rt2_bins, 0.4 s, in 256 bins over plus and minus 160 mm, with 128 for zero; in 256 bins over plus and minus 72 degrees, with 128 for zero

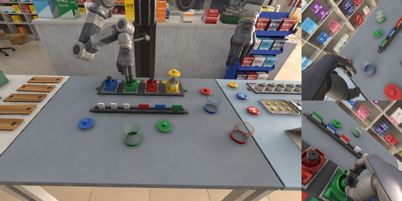R 354 -62 74, 0 1 -100, 100 2 0, 19, tips 12 30 124, 24 63 125, 6 64 125, -10 43 56, -22 42 51. L 425 373 202, 0 0 -100, -93 36 0, 29, tips 15 -25 125, 23 -69 126, 6 -69 125, -10 -40 66, -21 -39 60. Base. Camera 982 36 445, -77 1 -64, 0 100 2

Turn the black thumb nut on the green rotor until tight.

0 128 129 130 128 128 165 184 128 125 128 128 131 128 128 131 128 128 127 129 128 128 128 128 128 128 128 128 128 177 128 128 128 128 128 128 128 128 128 128 128 128 128 128 128 128 128 128
